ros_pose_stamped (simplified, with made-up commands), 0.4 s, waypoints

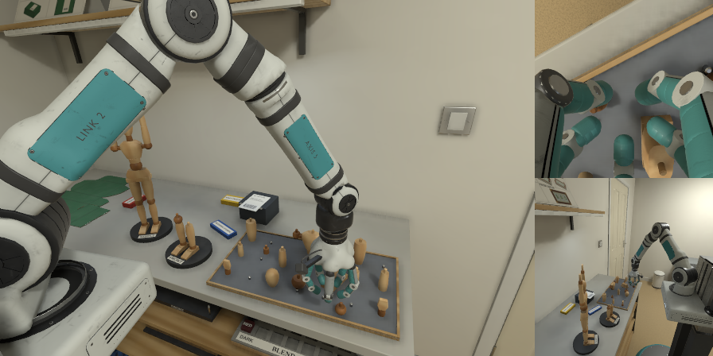R 392 -392 71, 0 1 -100, 100 2 0, 40, tips 0 -28 146, 27 -8 146, 17 23 146, -16 23 147, -27 -9 147. Camera -141 -408 600, 88 26 -41, 26 -96 -4
pose: {position: {x: 0.3921, y: -0.3919, z: 0.0714}, orientation: {x: -0.701, y: -0.713, z: -0.004, w: 0.003}}
gripper: {position: 0.0402}
thumb: {thumb_x: 0.0000, thumb_y: -0.0281, thumb_z: 0.1464}
index: {index_x: 0.0266, index_y: -0.0084, index_z: 0.1463}
middle: {middle_x: 0.0165, middle_y: 0.0229, middle_z: 0.1465}
ring: {ring_x: -0.0163, ring_y: 0.0226, ring_z: 0.1469}
little: {little_x: -0.0266, little_y: -0.0087, little_z: 0.1469}

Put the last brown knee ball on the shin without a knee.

pose: {position: {x: 0.3838, y: -0.4229, z: 0.0637}, orientation: {x: -0.707, y: -0.707, z: 0.000, w: 0.000}}
gripper: {position: 0.0398}
thumb: {thumb_x: 0.0000, thumb_y: -0.0282, thumb_z: 0.1464}
index: {index_x: 0.0267, index_y: -0.0083, index_z: 0.1462}
middle: {middle_x: 0.0167, middle_y: 0.0229, middle_z: 0.1464}
ring: {ring_x: -0.0163, ring_y: 0.0227, ring_z: 0.1469}
little: {little_x: -0.0262, little_y: -0.0089, little_z: 0.1468}
